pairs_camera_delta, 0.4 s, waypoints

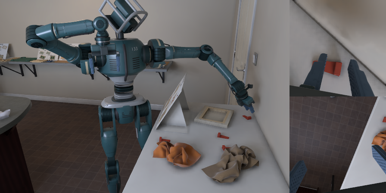R -186 -126 1013, 3 94 35, 97 -12 23, 110. L 680 85 1377, 56 70 44, 28 34 -90, 36. Base. Camera 649, -3 -94 -35

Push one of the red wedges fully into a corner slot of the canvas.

R: position x=+0 y=+0 z=+0 | L: position x=-5 y=+40 z=+3 rotation rx=+0.2 ry=-1.2 rz=+0.0 | base forward=+0 left=+0 turn_left=+0.0
